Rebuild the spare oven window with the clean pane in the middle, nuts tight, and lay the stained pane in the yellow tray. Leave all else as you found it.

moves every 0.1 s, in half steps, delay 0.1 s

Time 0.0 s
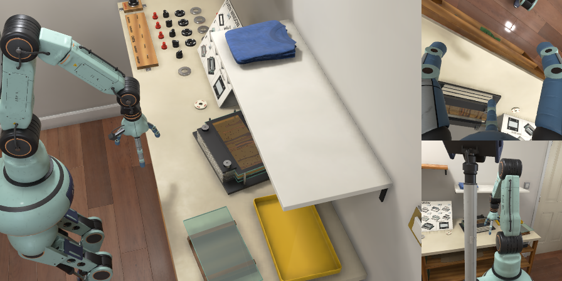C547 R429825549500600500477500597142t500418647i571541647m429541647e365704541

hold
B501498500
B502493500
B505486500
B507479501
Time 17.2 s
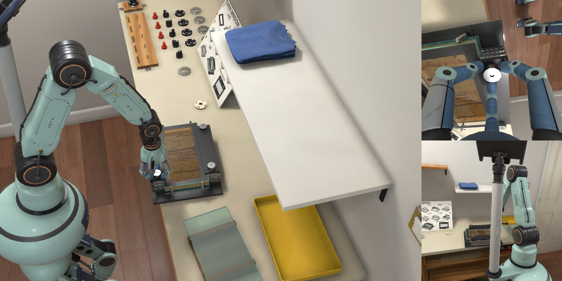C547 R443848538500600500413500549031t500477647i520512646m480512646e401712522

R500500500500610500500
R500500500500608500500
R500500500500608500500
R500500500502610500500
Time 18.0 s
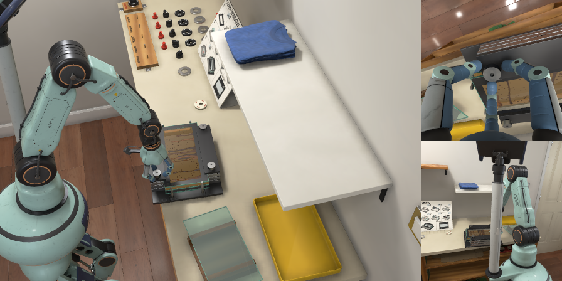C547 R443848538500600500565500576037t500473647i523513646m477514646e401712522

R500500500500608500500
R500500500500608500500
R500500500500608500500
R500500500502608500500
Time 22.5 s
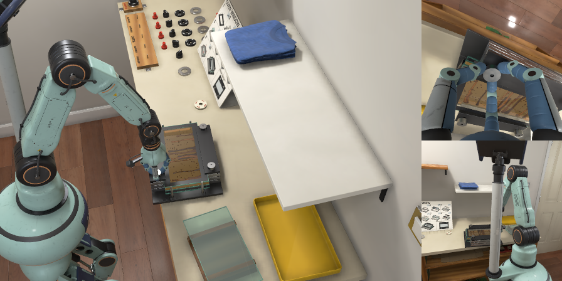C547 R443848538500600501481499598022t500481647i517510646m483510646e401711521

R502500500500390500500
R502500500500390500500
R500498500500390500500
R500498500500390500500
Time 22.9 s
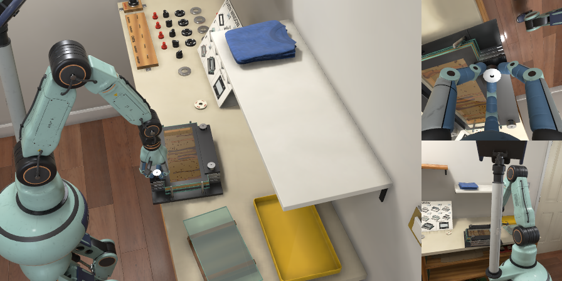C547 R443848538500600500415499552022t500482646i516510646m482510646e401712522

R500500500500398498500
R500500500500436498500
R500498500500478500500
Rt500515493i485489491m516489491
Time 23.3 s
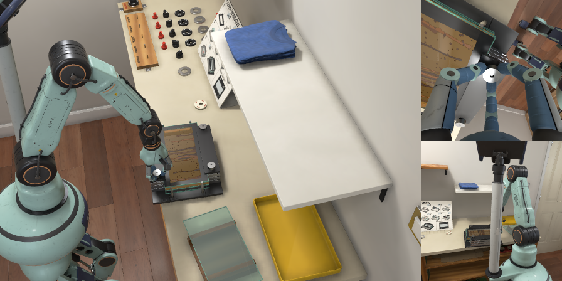C547 R443848538500600500401500489022t500482647i516510646m482509646e401712522

R500500500t500513495i488491493m513491493
Rt500510496i490493495m510493495
R500500500500502500500t500503499i496498499m504497499
R500500500500510500500t500499500i501501500m499500500
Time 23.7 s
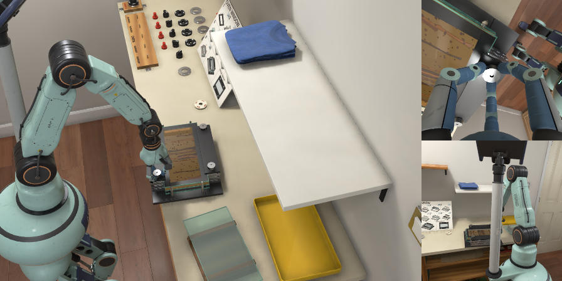C547 R443848538500600500401500485023t500481647i516510646m482510646e401712522

R500500500500548500500t500497500i502502500m498501500
R500500500500588500500t500496499i504503499m496502499
R500500500500604500500t500493499i506503500m495503499
R498500500500606500500t500495500i505502501
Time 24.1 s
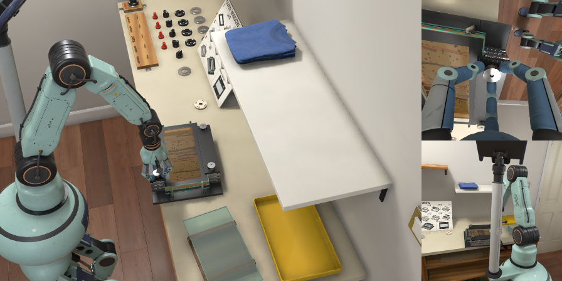C547 R443848538500600500405500530031t500477647i520512646m479511646e401711522

R498500500500608500500i502500500m499501500
R500500500500610500500i500500501
R500500500502610500500
R500500500502608500500
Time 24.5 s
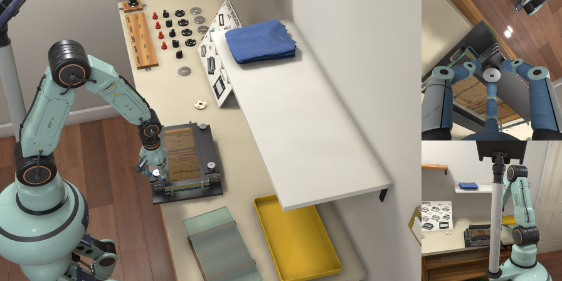C547 R443848538500600500448500585038t500473647i523513646m477513646e400711522

R500500500500610502500
R500500500500610502500
R500500500500610500500
R500500500500608500500
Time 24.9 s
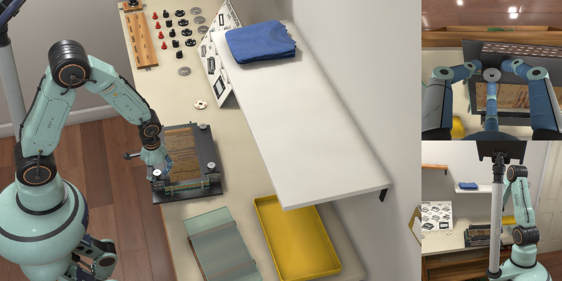C547 R443848538500600500528500596037t500473647i523513647m477513646e400711522

R500500500500610500500
R500500500502610500500
R500500500502610500500
R500500500500610500500
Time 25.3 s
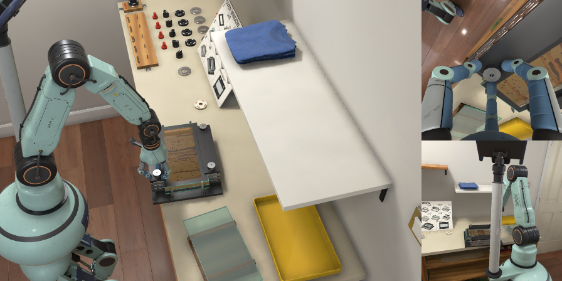C547 R443848538501600500594499535037t500473647i523513647m477513646e400711522

R500500500500608502500
R500500500502608500500
R500500500500608500500
R498500500500610500500
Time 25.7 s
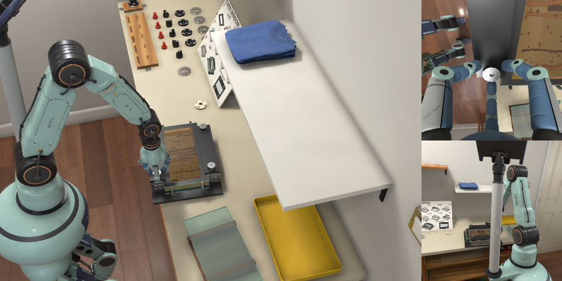C547 R443848538501600500589499455037t500473647i523513647m477513646e400711522

R500500500500610500500
R500500500500608500500
R500500500500610500500
R500500500500608500500
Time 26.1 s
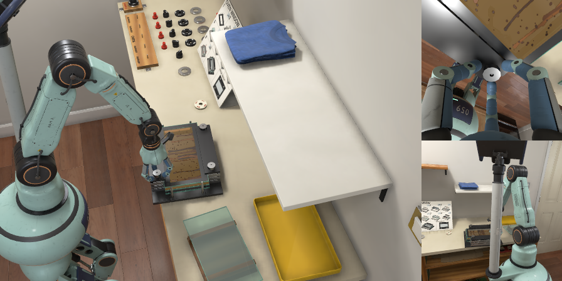C547 R443848538500600499537499407037t500473647i523513647m477513646e400711522

R500500500502608500500
R500500500500608500500
R500500500500608500500
R500500502500600500500
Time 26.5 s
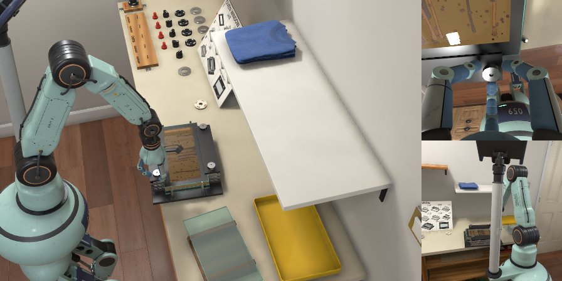C547 R443848538499600500448499415037t500473647i523513647m477513646e401711522

R500500500500564500500
R500500500
hold
hold
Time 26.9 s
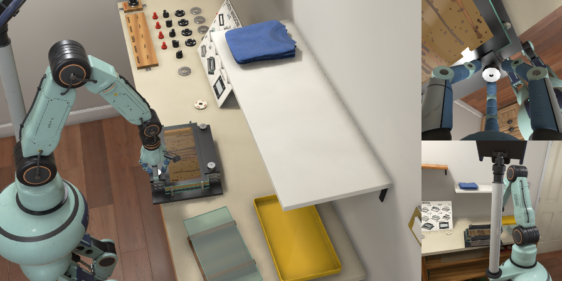C547 R443848538499600500420500441037t500473647i523513647m477513646e401712522

Rt500506500i495497500m503498501
R500500500500498500500
Rt500506499i494496499m504498500
R500500500500490500500t500506500i494496500m505497500
R500500500500452500500t500501500i499499500m505497500
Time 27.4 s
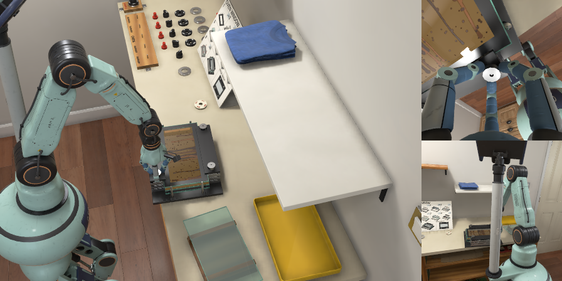C547 R443848538500600500421500439027t500479647i518511647m480511647e401711522

R500500500500414500500m505497500
R500500500500394500500t500506497i493495496m505498497
R500500500500392500500t500513495i485490492m512494493
R500500500500390500500t500518491i478486487m519490488
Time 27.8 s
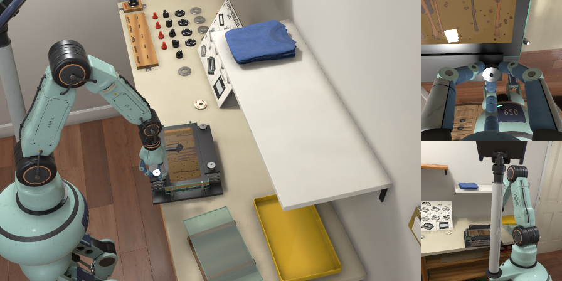C547 R443848538500600500473500404025t500479647i517511647m482510647e401711522

R500498500500392500500t500518491m520489488
R500498500500392500500t500517492i479486487
R500498500500390500500
R500498500500392500500
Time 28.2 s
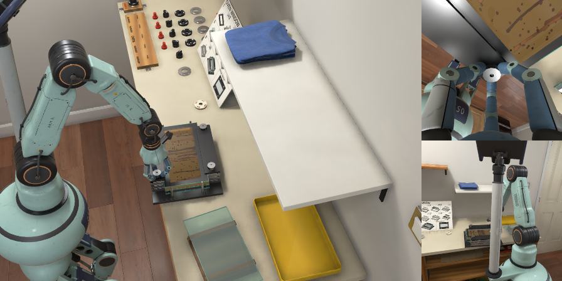C547 R443848538500600500552500415023t500481646i516510647m483509646e401711522

R500498500500390500500
R500498500500390500500
R500498500500392500500
R500498500500390500500
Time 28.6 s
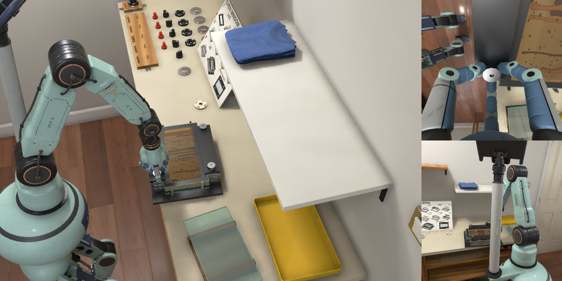C547 R443848538500600500598500481023t500481646i516510647m483509646e400711522

R500498500500390500500
R500498500500390500500
R500498500500390500500
R500498500500390498500
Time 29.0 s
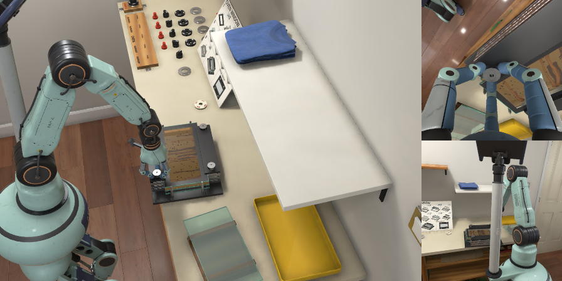C547 R443848538500600500580500559023t500481646i516510647m483509646e400711522

R500498500500392498500
R500498500498390500500
R500498500498390500500
R500498500500390500500
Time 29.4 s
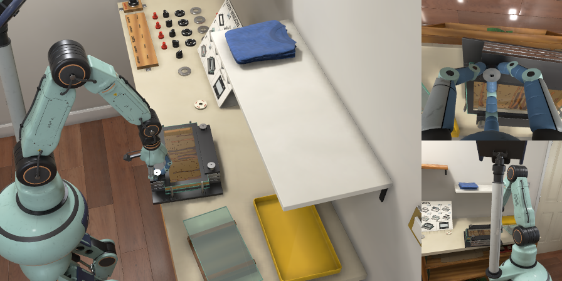C547 R443848538500600500511500599023t500481646i516510647m483509646e400711522

R500498500500392500500
R500498500500392498500
R500498500500392498500i480485487m520490489
R500498500500392500500
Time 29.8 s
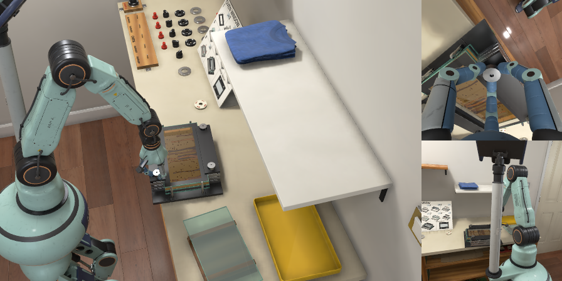C547 R443848538500600500434500575023t500481646i516510647m483509646e400711522

R500500500500392500500
R500500500500390500500
R500498500500400500500
R500498500500438500500
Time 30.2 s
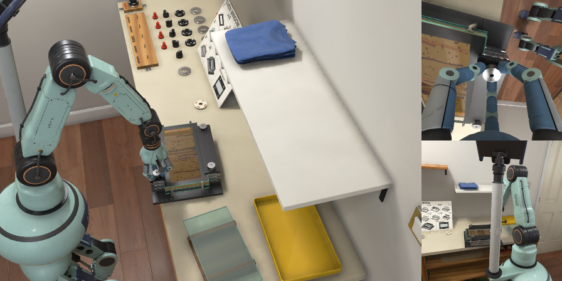C547 R443848538499600500400499504022t500481646i517510647m484510646e401711522

R500500500500476498500
Rt500514493i482487489m516491491
Rt500512495i485489492m513492493
Rt500509496i489492494m510494495
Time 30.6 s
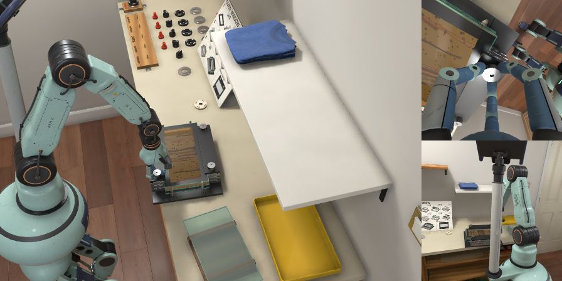C547 R443848538500600500401500485023t500481646i517510647m483510646e400711522

R500498500500502500500t500503499i496497499m504498499
R500500500500510500500t500499500i501500500m499500500
R500500500500546502500t500497500i502501500m498501500
R500500498500584502500t500495499i504502499m496502499
R500500498500602500500t500494500i506504499m494503500
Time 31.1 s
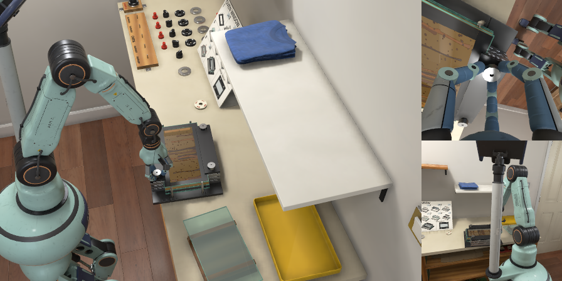C547 R443848538499600500400499501027t500478647i519510647m482511647e400711522

R500500500500604500500t500496500i504503499
R500500500500604500500t500499500i502502500m498501500
R502500500500606500500
R500500500500606500500
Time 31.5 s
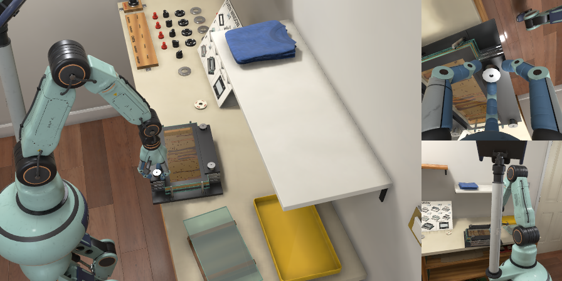C547 R443848538500600500429500571038t500473647i523513646m477514646e400711521

R500500500500606500500
R500500500500606500500
R500500500500606500500
R500500500502606500500
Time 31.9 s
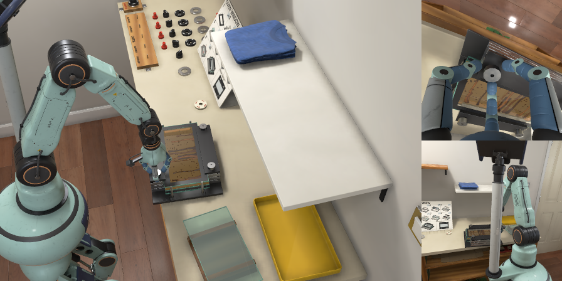C547 R443848538500600500501500600037t500474646i523514647m477513646e400711521

R500500500502604500500
R500500500500604500500
R500500500500606502500
R500500500500608502500
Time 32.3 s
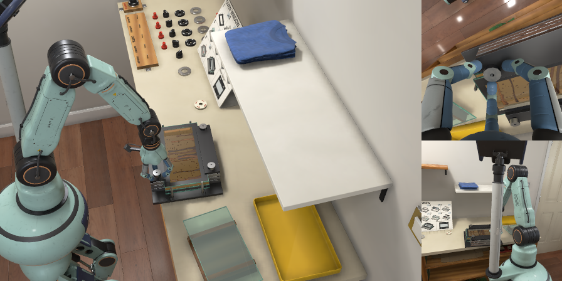C547 R443848538501600500573499569037t500474646i523514647m477513646e400711521

R500500500500606500500
R500500500500606500500
R500500500500606500500
R500500500500606500500
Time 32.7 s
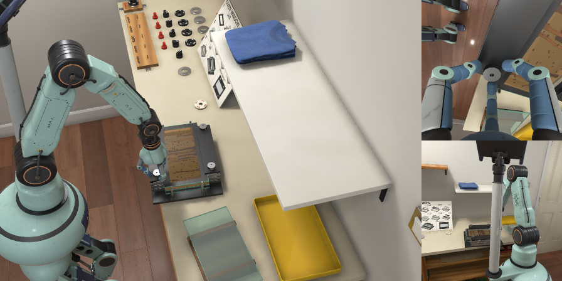C547 R443848538500600500600500495037t500474646i523514647m477513646e400711522

R500500500502596500500
R500500500500562500500
R500500500500522500500
hold
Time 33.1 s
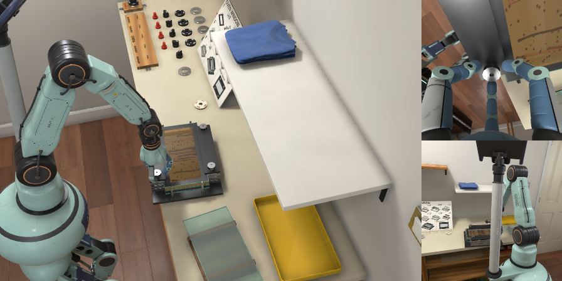C547 R443848538500600500577500437037t500474646i523514647m477513646e400711522

hold
Rt500504500i496497500m503498500
R500500500500498500500
Rt500504500i496497500m503498500
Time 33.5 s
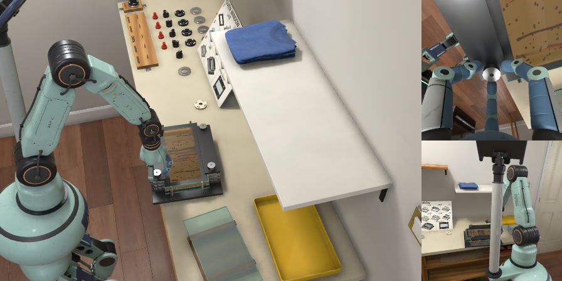C547 R443848538500600500575500434034t500476646i522512647m479513646e400711522

R500500500500490500500t500504500i495497500m504498500
R500498500500454500500t500504500i495498500
R500498500500414500500t500499500i499500500m504498500
R500498498500396498500t500499500m504498500
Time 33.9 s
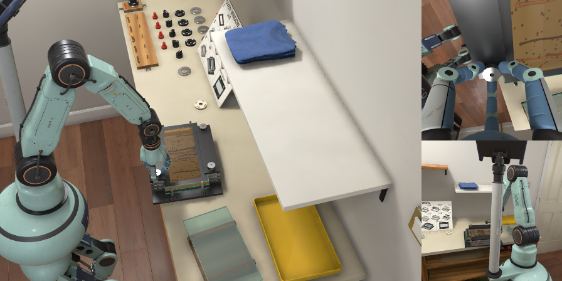C547 R443848538500600500589500454026t500479647i518511647m482511646e400711521

R500498498500394498500t500505498i494495497m504498498
R498498500498396500500t500512496i486491493m511494494
R498498500498394500500t500517493i479486488m518490489
R500498500500396500500t500516493i478485487m519489489
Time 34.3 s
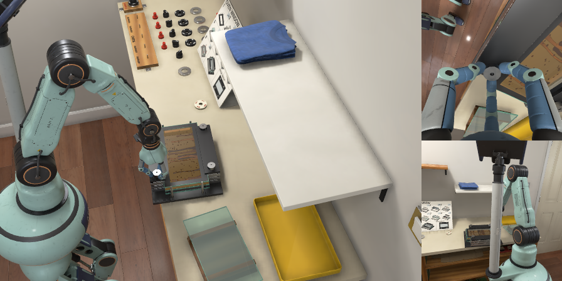C547 R443848538501600500595499532023t500481646i516512647m483509646e400711521

R500498500500396500500i480485487m520490488
R500498500500394500500
R500498500498394500500
R500498498498396500500m520491489
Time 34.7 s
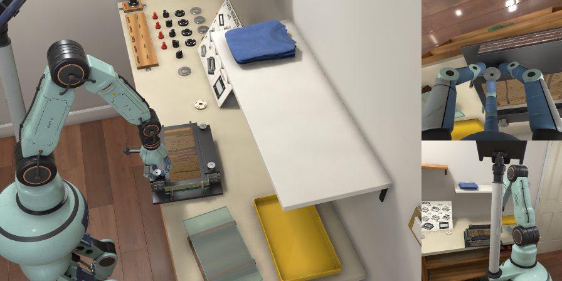C547 R443848538500600501544499590022t500481646i516512647m483508646e400711521

R500498498500394500500
R500498498500396500500
R500498498500394498500
R498498499500394498500
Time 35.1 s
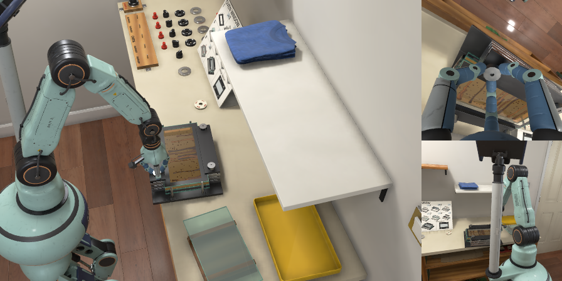C547 R443848538500600500466500594022t500481646i515512647m483509646e400711521

R500498498500396500500
R500498500500394500500
R500500500500396500500i481484488m521492489
R500500498498392500500
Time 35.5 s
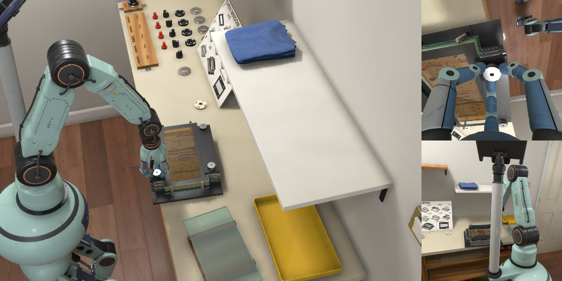C547 R443847538500600501414499551022t500481646i516512647m483509646e400711521

R500500498498402499500
R500500498500440500500
R500500498500480500500
R500500498500496500500
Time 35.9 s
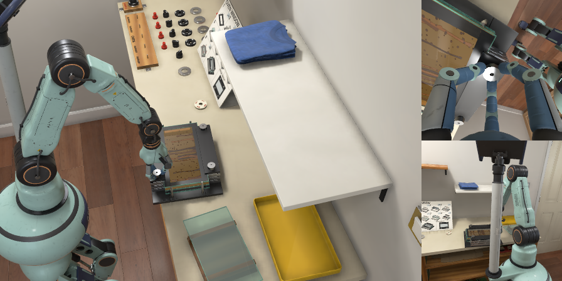C547 R443847538499600500401499486022t500481646i516511647m484509646e400711521

hold
hold
R499486502500506500500i480486487m520491489
R497472513500512500500
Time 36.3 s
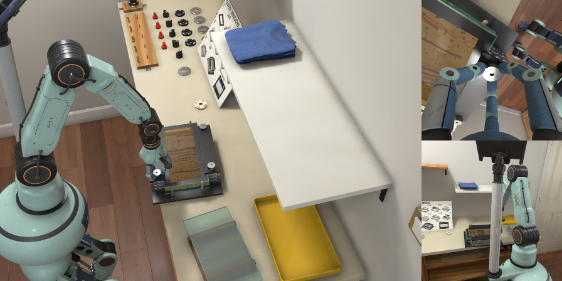C547 R443847538500600500401500484022t500481646i516511647m484509646e400711521

R495470536500526500500t500513494i482488490m516493492
R491476564500544500500t500514493i480488489m516492491
R487486590500562500500t500515493i478487488
R486492611502576500500t500515492i478487486m518491489
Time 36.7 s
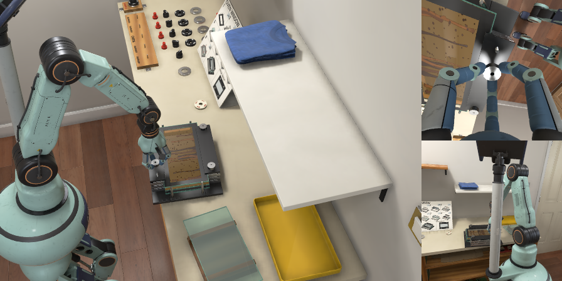C547 R441841548500600499401500510022t500481646i517511647m485510646e396709523

R484498619502584501500i478486487m518491490
R481500622502588501500
R480500627502590501500
R480500629502590501500
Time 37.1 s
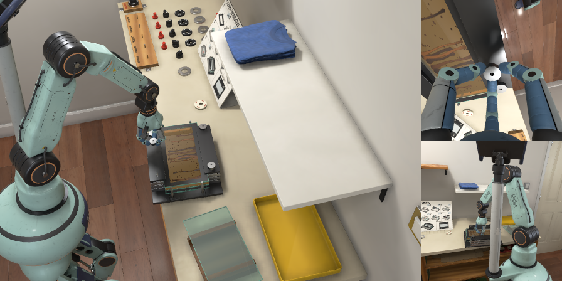C547 R438841570500600500420500561022t500481646i517511647m485510646e396712533

R482500626502590501500
R484500626502588500500
R482500626502588500500
R482500628502590501500
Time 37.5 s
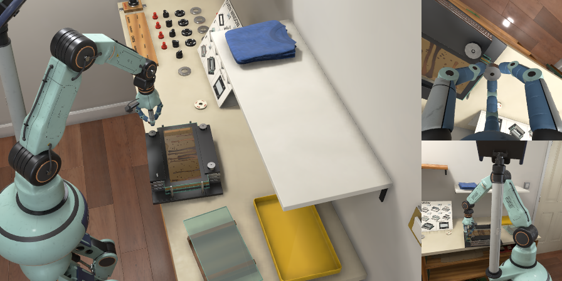C547 R434841601501600499484501599022t500481646i517511647m485510646e397718547

R482500626502588501500i478487487
R481502624502588500500
R481502624502590500500
R483500624502588500500
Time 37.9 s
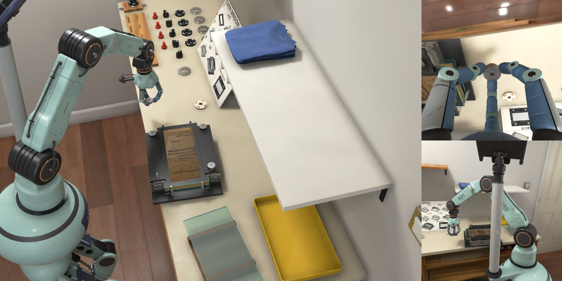C547 R430841629500600499548501587022t500481646i517512647m485510646e397729562

R483502622502586500500
R483508615504580499500
R487520596504568499500
R493536570502550500500
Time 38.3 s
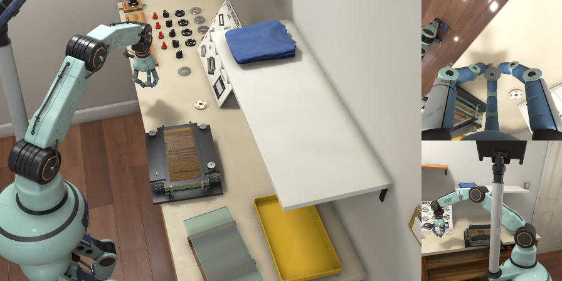C547 R426842654501600499590500543022t500481646i517512647m485510646e396745578

R496554542502530501500
R499570519502514500500
R501572506
R500570500502502500500
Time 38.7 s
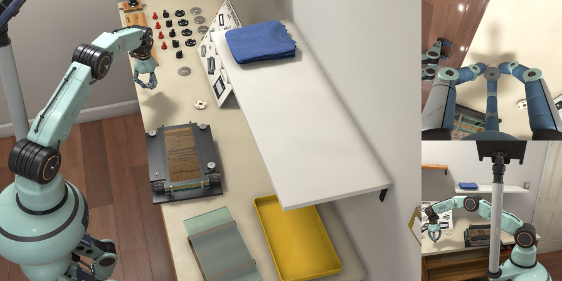C547 R425854662500600499597500524022t500481646i517512647m485510646e395760586

R502560500
R502546500
R500530500t500512494i480489489m515493492
R500516500t500510496i483491491m512494494
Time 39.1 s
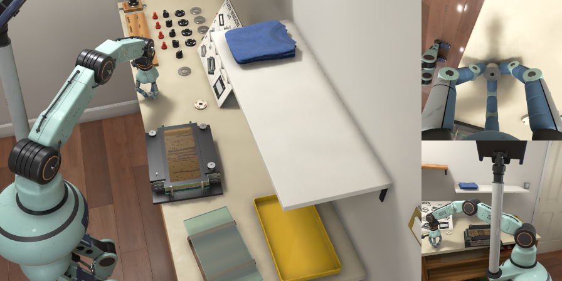C547 R425866662500600500597500524022t500481646i517512647m485510646e396767589

R500508498
Ri483490491
R500502500
hold
Rt500508497i488492494m510496496
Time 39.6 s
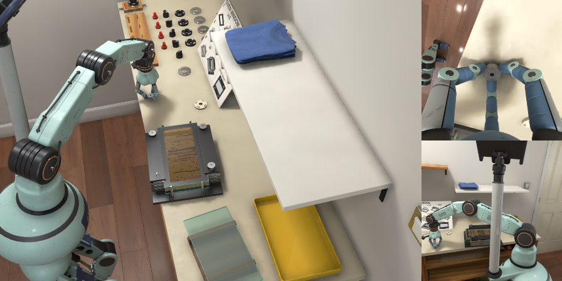C547 R425868662500600500597500524024t500480646i516512647m483509646e396768589

Rt500503499i496497498m504499499
Rt500499500i501501500m499501500
Rt500497500i503502500m498502500
Rt500495500i504502500m496502500
Rt500493500i507502500m494504500
Rt500495500i505501500m495503500
Ri504500500
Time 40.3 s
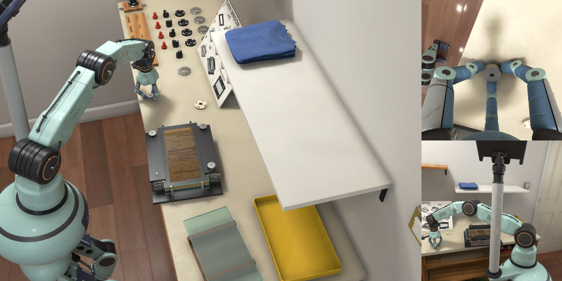C547 R425868662500600500597500524033t500475646i520514647m479512646e396768589

Ri501499500
hold
hold
R500472500t500497500i503501500m497502500
R500442500
